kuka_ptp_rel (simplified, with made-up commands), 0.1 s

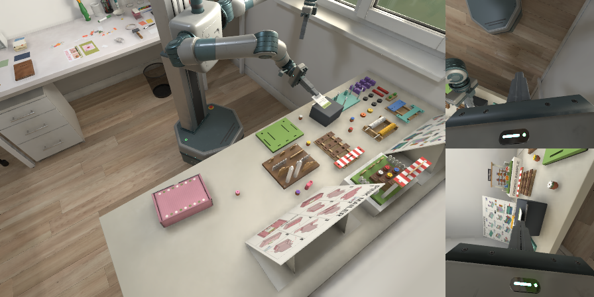R joints 105 -8 -131 95 -134 97 48, 734 -2 97, 87 -40 -29, -27 12 -96, 0. L joints 101 62 -81 108 -73 98 50, 540 337 201, 0 -17 -98, 0 98 -17, 0. Torso joints 548. Base. Camera 798 -1064 941, -32 51 -80, 88 46 -6

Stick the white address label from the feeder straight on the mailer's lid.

R: PTP_REL {A1 2.53, A2 2.45, A3 2.20, A4 3.58, A5 1.06, A6 -2.26, A7 -2.30}
R: GRIP(0.1)
